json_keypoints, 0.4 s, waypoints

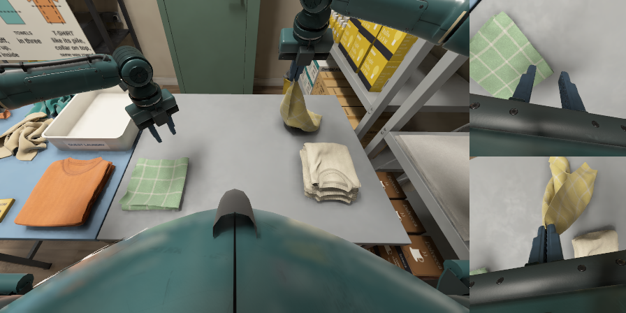R 602 -165 1062, 29 -6 -95, -8 -100 3, 2. L 494 203 943, 8 -1 -100, 64 -77 5, 36. Base. Head 0 53. Camera 104 0 1346, 61 0 -79, 0 -100 0
{"right": {"points": [566.5, -158.1, 1176.5, 602.6, -153.8, 1061.6, 600.7, -175.6, 1062.3]}, "left": {"points": [485.2, 204.0, 1062.6, 512.2, 181.8, 944.5, 476.2, 224.7, 941.5]}, "base": [0.0, 0.0, 0.000], "head": [0.000, 0.919]}

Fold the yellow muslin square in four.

{"right": {"points": [555.8, -129.5, 1213.4, 594.6, -123.1, 1099.6, 598.6, -142.6, 1101.6]}, "left": {"points": [489.6, 208.9, 1068.1, 512.5, 179.2, 950.8, 473.3, 219.0, 946.4]}, "base": [0.1, -0.7, 0.000]}
